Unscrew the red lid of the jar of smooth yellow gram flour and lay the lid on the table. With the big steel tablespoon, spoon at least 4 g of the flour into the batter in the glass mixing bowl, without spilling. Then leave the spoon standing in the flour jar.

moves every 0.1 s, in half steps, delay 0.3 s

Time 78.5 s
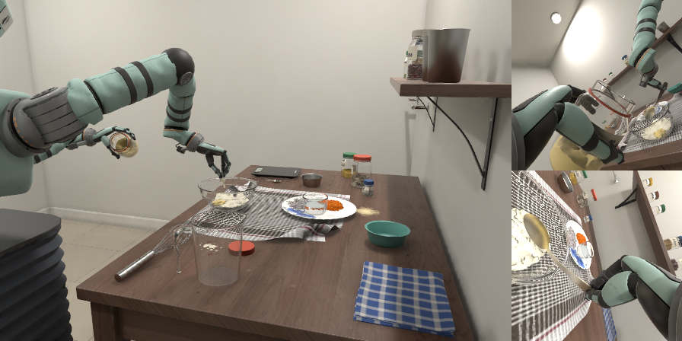C514 R479579560531589468593478530000t512533604i518541605m504541604e455497509 L390563604580560495440578483073t512509603i517421605m503426607e290575556

hold
hold
hold
hold
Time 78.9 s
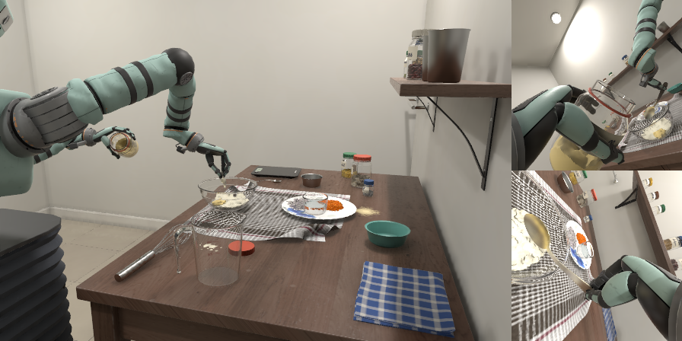C514 R479579560531589468593478530000t513533604i518541605m504541604e455497509 L390563604580560495440578483073t512509603i517421605m503426607e290575556

hold
hold
hold
hold
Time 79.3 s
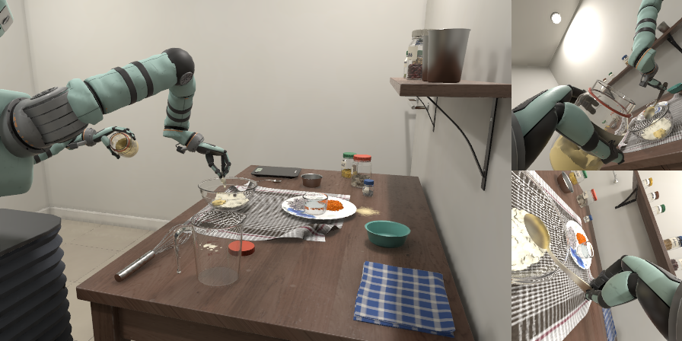C514 R479579560531589468593478530000t513533604i518541605m504541604e455497509 L390563604580560495440578483073t512509603i517421605m503426607e290575556

hold
hold
hold
hold
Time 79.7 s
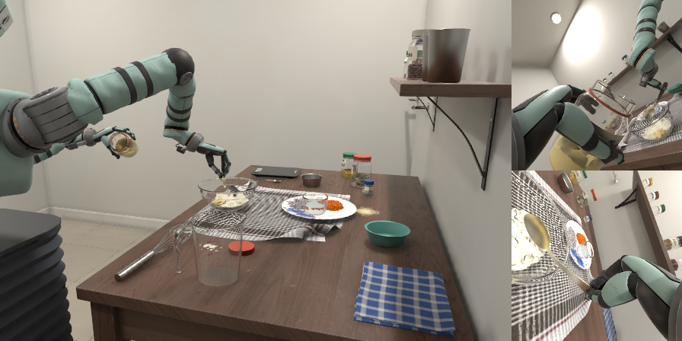C514 R479579560531589468593478530000t513533604i518541605m504541604e455497509 L390563604580560495440578483073t512509603i517421605m503426607e290575556

hold
hold
hold
hold
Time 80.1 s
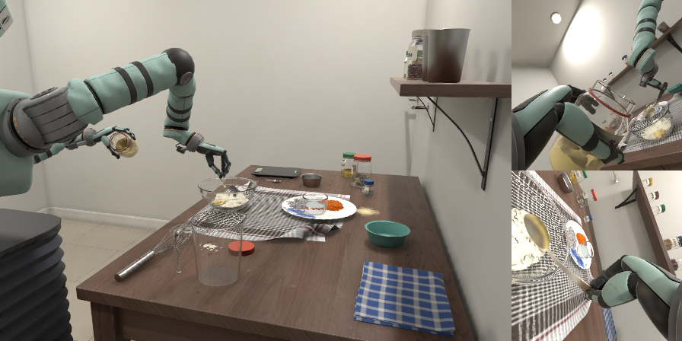C514 R479579560531589468593478530000t513533604i518541605m504541604e455497509 L390563604580560495440578483073t512509603i517421605m503426607e290575556

hold
hold
hold
Rt507535478i497474483m501486491
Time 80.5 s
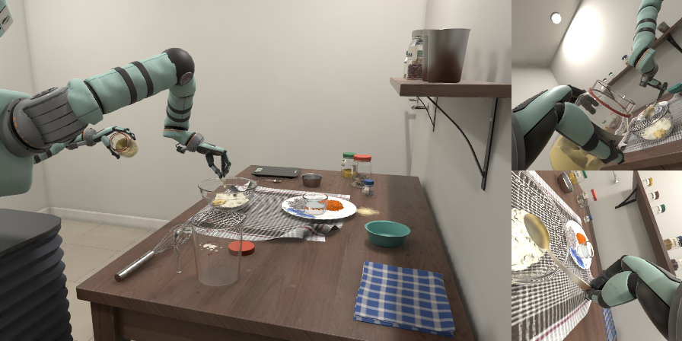C514 R479579560531589468593478530000t513533604i518541605m504541604e455497509 L390563604580560495440578483073t512509603i517421605m503426607e290575556

hold
hold
hold
hold
